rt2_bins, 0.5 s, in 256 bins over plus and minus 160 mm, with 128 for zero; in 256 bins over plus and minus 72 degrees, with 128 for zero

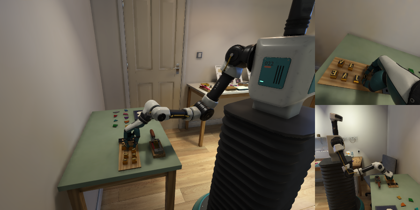R 535 -350 813, 17 24 -96, 87 -49 4, 7, tips 15 31 124, 15 63 126, 6 44 74, -10 40 66, -21 39 60. Camera 721 270 1280, -45 -82 -36, -88 48 0

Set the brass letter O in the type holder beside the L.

0 128 128 126 128 128 128 255 128 133 126 129 121 127 128 128 126 128 128 126 128 128 126
